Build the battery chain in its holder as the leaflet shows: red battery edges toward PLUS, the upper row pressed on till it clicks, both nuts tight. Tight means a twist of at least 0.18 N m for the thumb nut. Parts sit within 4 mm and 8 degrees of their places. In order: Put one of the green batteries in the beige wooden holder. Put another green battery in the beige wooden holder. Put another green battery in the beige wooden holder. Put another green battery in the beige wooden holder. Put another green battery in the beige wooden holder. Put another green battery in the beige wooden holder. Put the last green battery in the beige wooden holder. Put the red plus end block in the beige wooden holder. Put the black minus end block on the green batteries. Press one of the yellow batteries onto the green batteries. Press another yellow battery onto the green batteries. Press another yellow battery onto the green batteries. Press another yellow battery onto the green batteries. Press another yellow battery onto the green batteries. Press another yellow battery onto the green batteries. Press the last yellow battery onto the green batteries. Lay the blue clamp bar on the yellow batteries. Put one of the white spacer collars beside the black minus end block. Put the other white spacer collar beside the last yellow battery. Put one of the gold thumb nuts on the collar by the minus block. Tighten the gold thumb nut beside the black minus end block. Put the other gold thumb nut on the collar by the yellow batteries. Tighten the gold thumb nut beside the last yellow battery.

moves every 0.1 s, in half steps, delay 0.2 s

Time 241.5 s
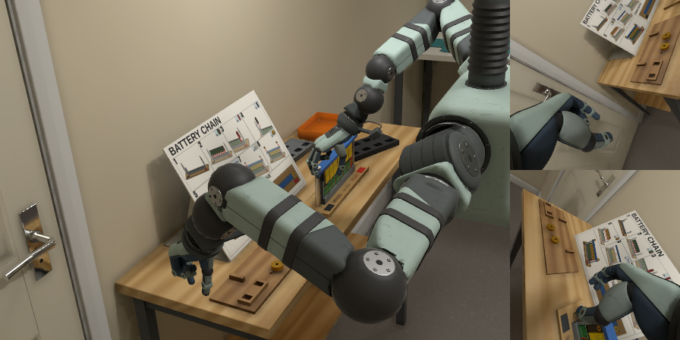C526 R532673592498600499401498487039t512513604i520566605m506566605r492534556e605588633 L465656469500600500565500424016t513481605i513440605m505464562r491466555e528618408

R435544411502470499500e390530451
R440542417502474499500
R445538423501478502500
R454534437501484502500
R465530451500488500500
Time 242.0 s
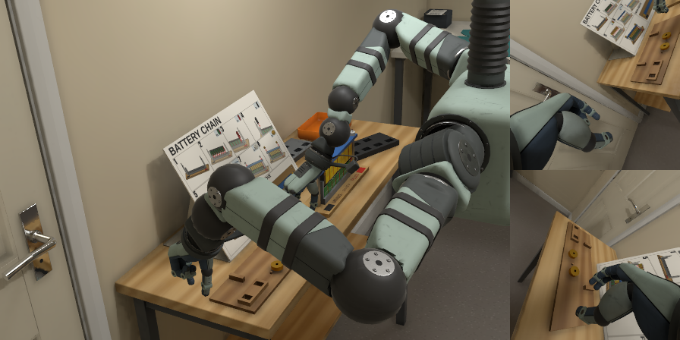C526 R512686564500600500410500456039t512513604i520566605m506566605r492534556e569596618 L465657469500600500565500424016t513481605i513440605m505464562r491466555e528618408

R477528469
R489524483498496501500
R498514494
R502504499501500502500
hold
